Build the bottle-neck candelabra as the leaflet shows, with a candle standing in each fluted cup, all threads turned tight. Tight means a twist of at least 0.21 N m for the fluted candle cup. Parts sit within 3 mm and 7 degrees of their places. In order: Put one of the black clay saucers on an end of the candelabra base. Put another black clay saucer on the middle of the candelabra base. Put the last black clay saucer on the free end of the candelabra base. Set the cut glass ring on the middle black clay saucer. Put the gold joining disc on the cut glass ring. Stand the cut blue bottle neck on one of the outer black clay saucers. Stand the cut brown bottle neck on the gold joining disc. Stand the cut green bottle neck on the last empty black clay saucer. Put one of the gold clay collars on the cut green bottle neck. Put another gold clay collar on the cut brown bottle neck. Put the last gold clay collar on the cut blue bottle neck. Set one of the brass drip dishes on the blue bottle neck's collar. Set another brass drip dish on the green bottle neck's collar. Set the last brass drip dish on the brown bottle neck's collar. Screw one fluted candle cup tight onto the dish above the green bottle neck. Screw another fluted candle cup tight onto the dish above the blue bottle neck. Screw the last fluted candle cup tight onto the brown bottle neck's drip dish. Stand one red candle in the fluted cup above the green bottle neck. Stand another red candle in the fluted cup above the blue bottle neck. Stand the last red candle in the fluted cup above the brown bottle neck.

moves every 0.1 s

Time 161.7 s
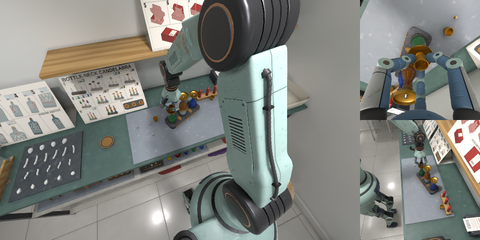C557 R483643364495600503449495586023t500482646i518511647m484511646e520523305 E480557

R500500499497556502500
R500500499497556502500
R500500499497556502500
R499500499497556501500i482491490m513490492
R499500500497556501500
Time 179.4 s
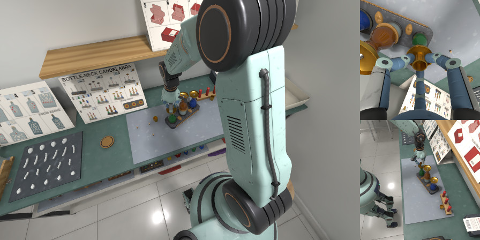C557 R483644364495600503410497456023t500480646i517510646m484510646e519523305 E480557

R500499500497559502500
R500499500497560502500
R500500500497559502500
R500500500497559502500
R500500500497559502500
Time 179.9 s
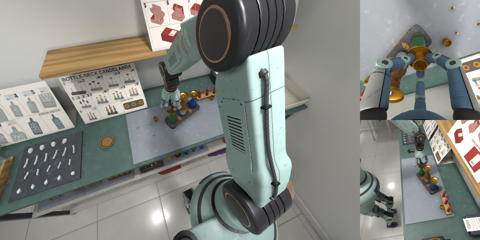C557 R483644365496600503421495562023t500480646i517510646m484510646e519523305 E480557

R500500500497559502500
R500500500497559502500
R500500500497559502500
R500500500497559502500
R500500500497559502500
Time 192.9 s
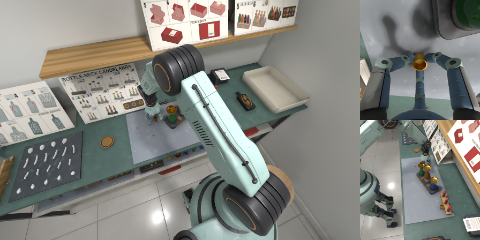C557 R455678368500600500498500400024t500480646i518509646m483510646e496552321 E480557

R500499500
R500494500
R501486500
R502473500
R504462502
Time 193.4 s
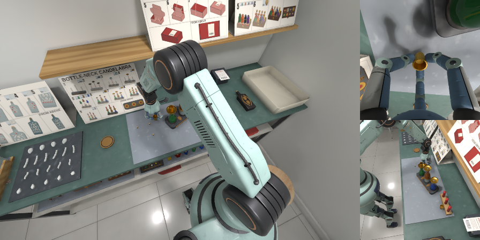C557 R456672368500600500497500400024t500480646i517509646m483510646e497548319 E480557

R508455505500501500500t500509496i487494494m512492494
R512451507500502500500t500511495i486493493m513491493
R518452510t500512495i484492492m515490492
R524457514499501500500
R529462518499502500500
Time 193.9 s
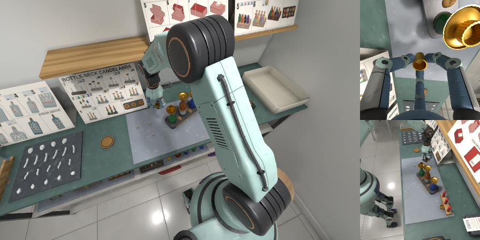C557 R464646373500600501495501400024t500480646i517509646m483510646e507535313 E480557

R532466522
R535471525500501499500
R538475527500501499500
R539480527500502500500
R541484527
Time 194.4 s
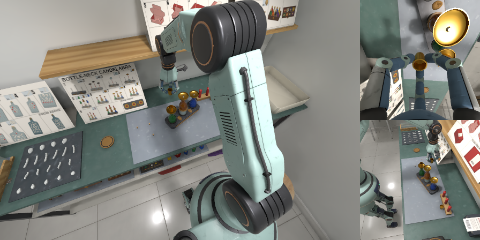C557 R483631387500600500492500400024t500480646i517509646m483510646e518531315 E480557

R544492524500502499500
R547499519
R549507511501501500500
R547514505501501500500
R540519501500502499500
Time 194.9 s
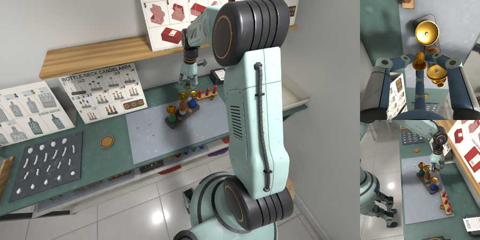C557 R509632396499600501490501401024t500480646i517509646m483510646e529531319 E480557

R529522499
R515520499
R505514500
R501507500
hold
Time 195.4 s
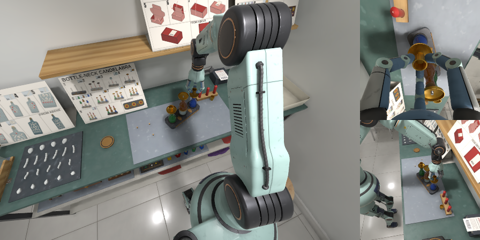C557 R517641396500600500488500401024t500480646i517509646m483510646e532533321 E480557

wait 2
R500500500
R500502499
R500503499
R500503500
R500503500
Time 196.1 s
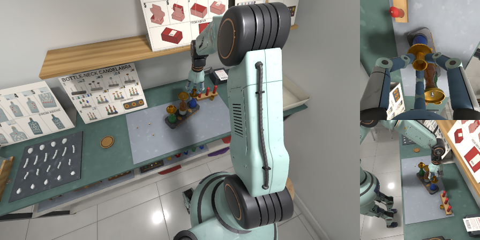C557 R517642396500600500488500401024t500480646i517509646m483510646e531533322 E480557

R500503500
R500503500
R499503500
R500500500
hold
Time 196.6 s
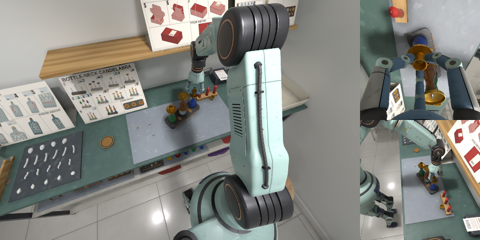C557 R517643396500600500488500401023t500480646i517509646m483510646e531533322 E480557

hold
hold
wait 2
R499500500500504500500t500513494m514490493
R499500500500524501500
R499500500500546501500
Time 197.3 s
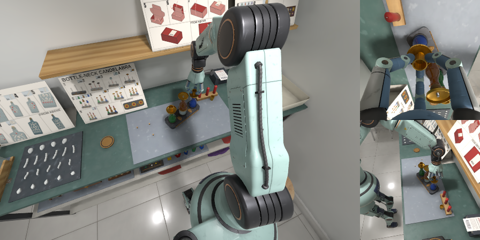C557 R517643396500600500464500407023t500480646i517509646m483510646e531533322 E480557

R499500500500557500500
R499500500500558500500
R500500500500559500500
R500500500500559500500
R499500500500558501500
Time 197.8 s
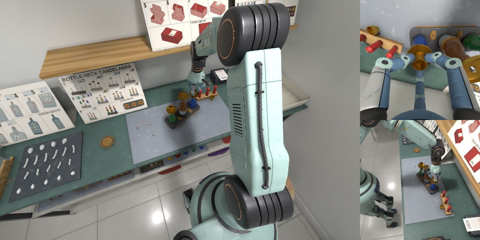C557 R517643396500600501400500490023t500480646i517509646m483510646e531533322 E480557

R499500500500558501500
R500500500499558501500
R500501500499559500500
R500501500500559500500
R499500500500559500500
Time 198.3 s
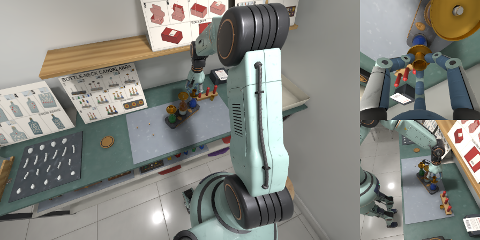C557 R517643396500600501447500584023t500480646i517509646m482510647e531533322 E480557

R500500500500559501500
R500500500500558501500
R500500500500558500500
R500501500500558500500
R500500500500559501500
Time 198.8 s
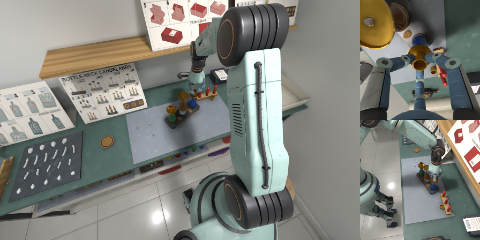C557 R517643396500600501551499586023t500480646i517509646m482510647e531534322 E480557

R500500500500559501500
R500500500500559501500
R499500500500558500500
R499500500500558500500
R500500500500558501500
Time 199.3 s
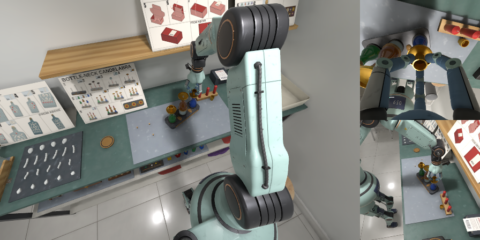C557 R517643396500600500600500493023t500480646i517509646m483510647e531534322 E480557

R500500500500558501500
R499500500500559500500
R499501500500559500500
R499501500500555500500t500509496i489494495m510491495
R500501500500535500500t500503499i496498499m504497499
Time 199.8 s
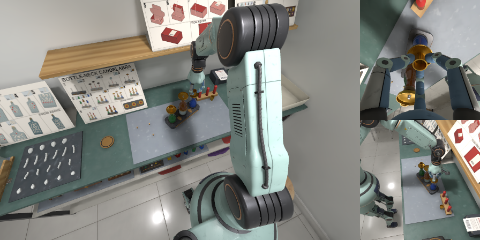C557 R517643396500600500544500410024t500480646i517509646m483510647e531534322 E480557

R500501500500509500500t500499500i501501500m499500500
R499501500500477500500t500497500i502502500m497501500
R499501500500452500500t500496500i502502500m497502500
R500500500500443500500
R500499500500441500500t500499500
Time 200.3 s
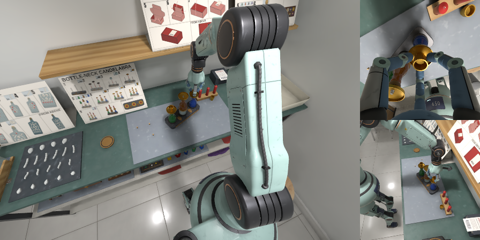C557 R517643396500600500589500455032t500476646i520512647m479512647e531534322 E480557

R500500500501441500500
R500500500501440500500i501500500m499501500
R500500500500440500500t500499500
R500500500500441499500i502501500
R500500500500441499500
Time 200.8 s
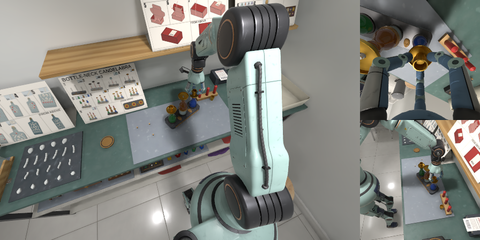C557 R517643396500600501579499562034t500475646i521512647m479513647e531534322 E480557

R500500500500441500500
R500500500500441500500
R500500500500441500500
R500500500500441500500
R500500500500441499500
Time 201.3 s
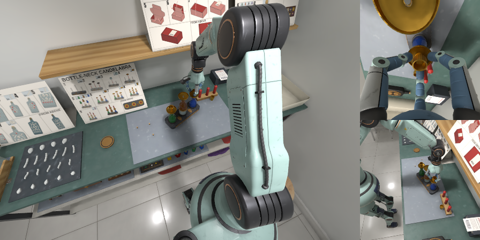C557 R517643396500600501479499598035t500475646i522513647m478513647e531534322 E480557

R500500500500441499500
R500500500500441500500
R500500500500441500500
R500500500500441500500
R500500500500441499500
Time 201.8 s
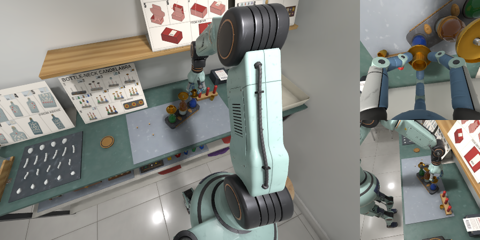C557 R517643396500600500403500524035t500475646i522513647m478513647e531534322 E480557

R500500500500441499500
R500500500500441500500
R500500500500441500500
R500500500501440500500
R500500500501440500500
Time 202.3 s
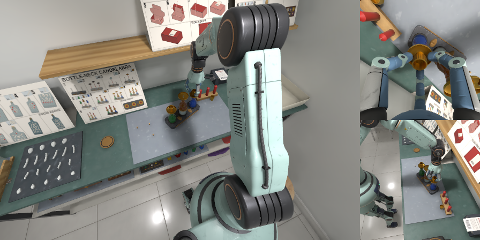C557 R517643396500600501437500423035t500475646i522513647m478513647e531534322 E480557

R500500500500441499500
R500500500500445499500t500504501i495497500m505497500
R500500500500465500500
Rt500504500m505497499
R500500500500498500500t500506500i499499500m505496500
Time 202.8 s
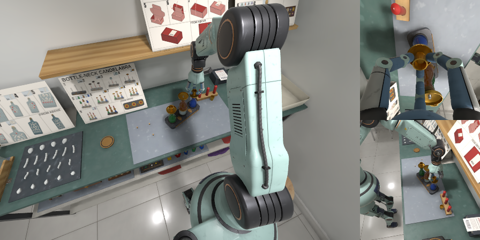C557 R517643396500600500496500400027t500478647i519511647m482511647e531534322 E480557

Rt500504498i496498498m504497498
Rt500508497i489494495m510494495
Rt500510495i486492493m513493493
R500500500500504500500
R500500500500525500500i488492494m512494494
R500500500500547500500
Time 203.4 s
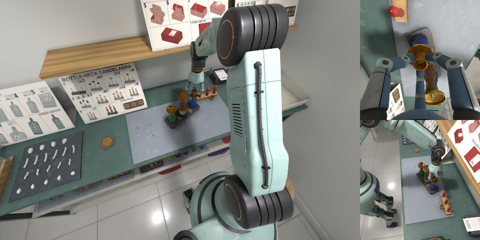C557 R517643396500600500480500402024t500480647i518510647m484510647e531534322 E480557

R501500500500557500500t500510496i487493494m512492494
R501500500500559501500t500511495i485493493m513491493
R501500500500559501500t500512494i483492491m515490491
R500500500500560500500t500513494i482491491
R500500500500559500500m516489491
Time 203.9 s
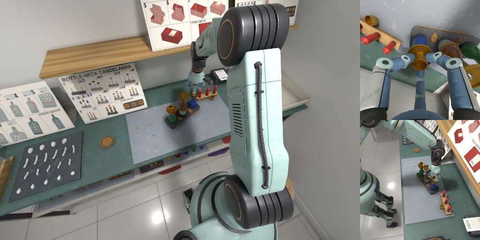C557 R517644396500600501404500473023t500480646i518510646m484510646e531534322 E480557

R500500500500559501500i483491491
R500500500500560501500
R500500499499560500500
R500500499499559500500
R500500499500559501500
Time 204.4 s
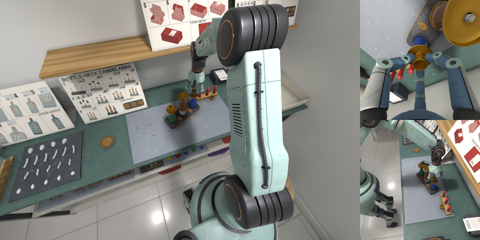C557 R517644396500600500434500575023t500480646i518510646m484510646e531534322 E480557

R500500499500559501500
R500500499500559500500
R499500500500560500500
R499500500500560501500
R499500500500560501500
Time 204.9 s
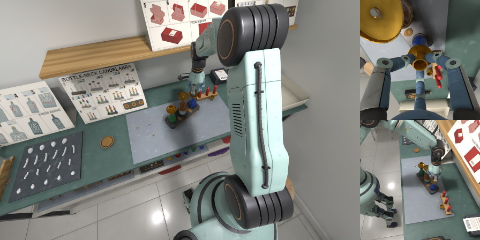C557 R517644396500600500539500592023t500480646i518510646m484510646e531534322 E480557

R499500500500559500500
R499500500500559500500
R499500500500559501500
R499500500500559501500
R499500500500559500500
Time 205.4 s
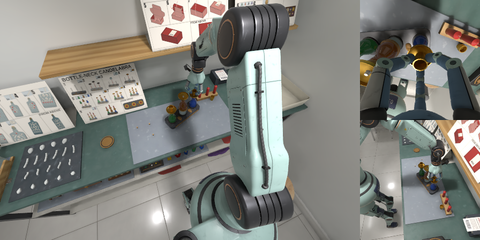C557 R517644395500600500600500505023t500480646i518510646m484510646e531534322 E480557

R499500500500560500500i482492491m515489491
R499500501500559500500
R500500501500559500500
R500500500500555500500t500509496i487494494m512491494
R500500500500535500500t500503499i495498498m504497498
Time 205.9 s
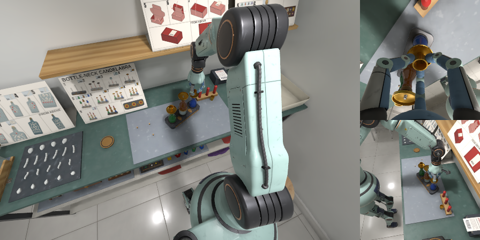C557 R517644396500600500550500413023t500480646i517510646m484510646e531534322 E480557

R500500500500509500500t500499500i501500500m499501500
R500500500500477500500t500497500i503502500m497502500
R500500500500453500500t500496500i504502500m497502500
R500500501500443500500i503501500
R500500501500441500500m497502500
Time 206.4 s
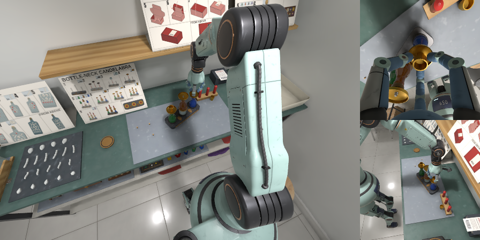C557 R517644396500600500584500445032t500476647i521512647m481512647e531534322 E480557

R500500500501440500500m498501500
R501500499501441500500
R501500500500441500500m499500500
R500500500500440499500
R500500500500441499500
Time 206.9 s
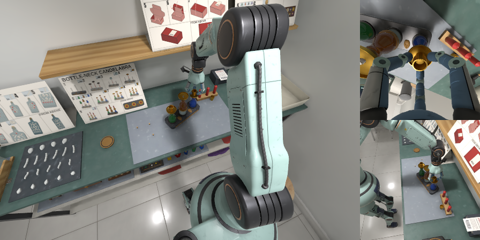C557 R517644396500600501585499553034t500475647i522512647m478513647e531534322 E480557

R500500500500441500500t500499500
R500500500500441500500
R500500500500441500500
R500500500500441500500
R500500500500441499500
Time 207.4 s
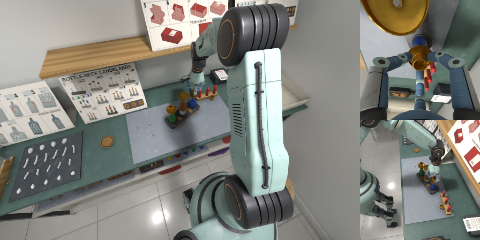C557 R517644396500600500490499600035t500474647i522512647m478513647e531534322 E480557

R500500500500441499500
R500500500500441500500
R500500500500441500500
R500500500500441500500
R500500500500440499500
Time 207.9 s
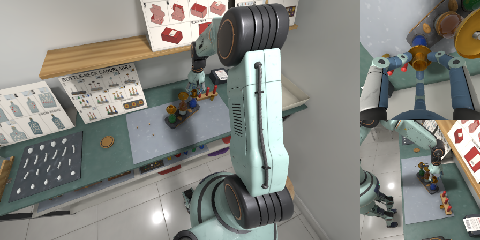C557 R517644396500600500406500535035t500474647i522512647m478513647e531534322 E480557

R500500500500440499500
R499500500500441500500
R500500500500441500500
R500500500501441500500
R500500500501441500500
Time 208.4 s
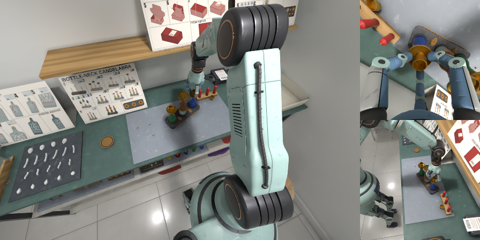C557 R517644396500600500429500430035t500474647i522512647m478513647e531534322 E480557

R500500500500441500500
R500500500500445499500t500505500i495498500m505497500
R500500500500466500500
R500500500500488500500t500505500i495497500m505497500
Rt500505500i495497500m505497500
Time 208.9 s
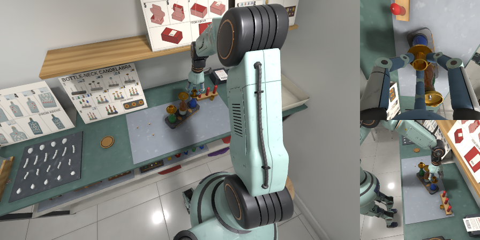C557 R517644396500600500496500400027t500478647i518511647m482511647e531534322 E480557

Rt500503499i497498498m504498498
Rt500507497i491494495m510494495
Rt500512494i485491491m516491491
R500500500500504500500t500513494i483490491m517490491
R500500500500525500500i484490491
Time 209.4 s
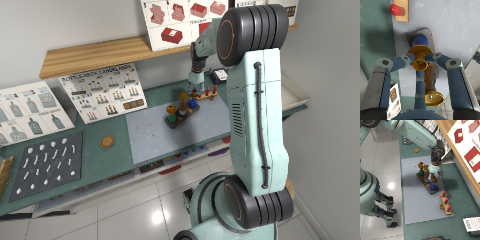C557 R517644396500600500489500401023t500480646i517510646m484510647e531534322 E480557

R500499500500547500500
R500499500500557500500m515490491
R500500500500558500500
R501500500500559501500
R501499500500560501500
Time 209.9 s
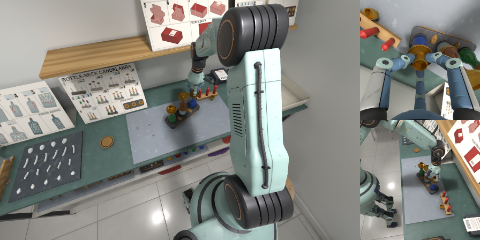C557 R517644396500600501407500463023t500480646i518510646m484510646e531534322 E480557

R500499500500559500500
R500500500499559500500
R500500500500560501500i483492491
R500499499500560501500
R500499499500559500500
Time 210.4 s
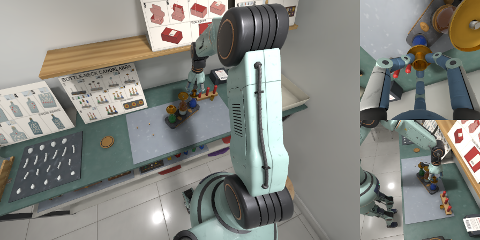C557 R517644396500600501426500568023t500480646i517510646m484510646e531534322 E480557

R500500500499559500500
R500499500500559501500
R500499500500559501500
R500500500500559500500
R500499500500560500500
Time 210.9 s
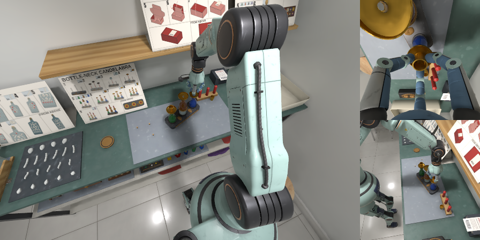C557 R517644396500600500529500596023t500480646i517510646m484510646e531534323 E480557

R499499500500559500500
R499500500500559501500
R500500500500560501500
R500499500500560500500
R499499500500559500500
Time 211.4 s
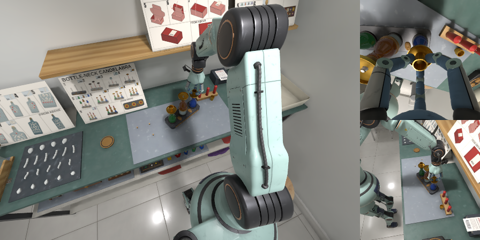C557 R517644396500600500599500516023t500480646i517510646m484510646e531534323 E480557

R499500500500559500500
R500500500500559500500
R500499500500560500500
R500499500500559500500
R500500500500556500500t500509496i487494494m511492494
